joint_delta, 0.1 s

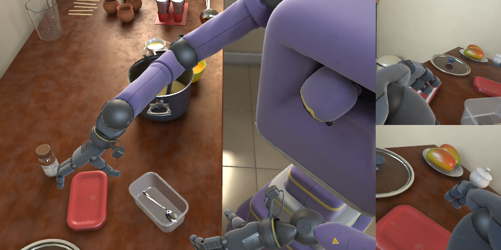R joints 42 37 -36 81 24 -65 61, 619 -344 840, 9 19 -98, 86 -51 -2, 83, tips 17 -30 91, 26 112 93, 7 112 93. L joints 55 28 -87 102 -2 -35 130, 481 -38 864, 5 -82 -57, -100 -6 0, 83, tips 17 11 104, 26 -92 107, 7 -92 107. Torso joints 347. Camera 768 208 1597, -45 -52 -73, -76 65 0

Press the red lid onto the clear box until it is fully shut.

R506476501442471519521500t500499500i500500500m500500500 Lt500500500i500500500m500500500
